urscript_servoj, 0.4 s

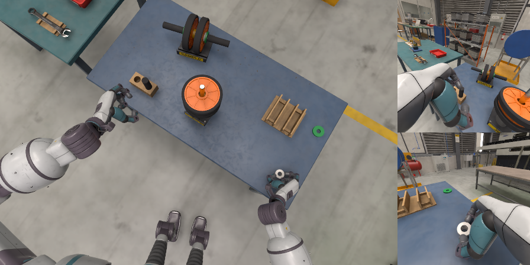R joints -5 45 -10 126 -12 -70 121, 497 -396 12, 51 19 -84, 35 -94 0, 22, tips 24 28 133, 25 87 135, 8 55 93. L joints 40 70 -27 136 34 -65 104, 614 264 300, 33 -51 -80, -84 -54 0, 29, tips 24 -24 133, 24 -92 135, 8 -54 93. Torso joints 504. Camera 408 -39 1154, 18 5 -98, 21 -98 -1
servoj([-0.0793, 0.7917, -0.1824, 2.1982, -0.2011, -1.2240, 2.1195]) # right
rq_move(208) # right
set_thumb([0.024, 0.028, 0.133]) # right
set_index([0.025, 0.087, 0.135]) # right
set_middle([0.008, 0.055, 0.093]) # right
servoj([0.6900, 1.2183, -0.4761, 2.3682, 0.5959, -1.1315, 1.8096]) # left
rq_move(192) # left
set_thumb([0.024, -0.024, 0.133]) # left
set_index([0.024, -0.092, 0.135]) # left
set_middle([0.008, -0.054, 0.093]) # left
set_torso([0.504])

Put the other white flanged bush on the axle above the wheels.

rq_move(245) # right
set_thumb([0.025, 0.043, 0.129]) # right
set_index([0.028, 0.072, 0.130]) # right
set_middle([0.008, 0.054, 0.086]) # right
rq_move(191) # left
set_thumb([0.024, -0.023, 0.134]) # left
